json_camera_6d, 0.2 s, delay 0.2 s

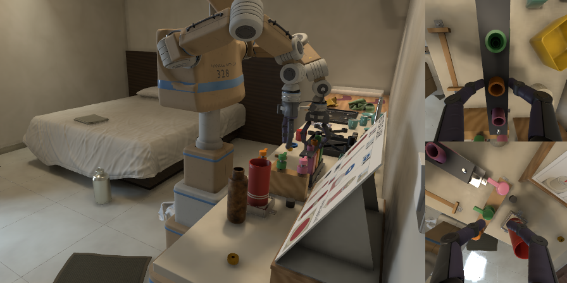R 257 3 1009, -1 94 33, -5 33 -94, 38, tips 0 -27 145, 0 27 146. L 420 13 1204, -1 95 32, 86 17 -47, 38, tips 0 28 145, 0 -26 146. Base. Camera 544, 1 -94 -33
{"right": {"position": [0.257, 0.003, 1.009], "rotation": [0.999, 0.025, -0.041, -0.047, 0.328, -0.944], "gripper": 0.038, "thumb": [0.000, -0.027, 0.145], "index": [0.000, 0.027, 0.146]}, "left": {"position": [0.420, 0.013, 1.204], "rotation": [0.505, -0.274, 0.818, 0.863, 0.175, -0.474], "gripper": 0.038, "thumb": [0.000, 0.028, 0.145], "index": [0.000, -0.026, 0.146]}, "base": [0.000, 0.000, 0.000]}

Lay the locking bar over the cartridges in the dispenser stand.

{"right": {"position": [0.257, 0.002, 1.009], "rotation": [0.999, 0.024, -0.041, -0.047, 0.328, -0.943], "gripper": 0.038, "thumb": [0.000, -0.027, 0.146], "index": [0.000, 0.027, 0.146]}, "left": {"position": [0.421, 0.010, 1.202], "rotation": [0.504, -0.274, 0.819, 0.863, 0.175, -0.473], "gripper": 0.023, "thumb": [0.000, 0.006, 0.138], "index": [0.000, 0.004, 0.134]}, "base": [0.000, 0.000, 0.000]}
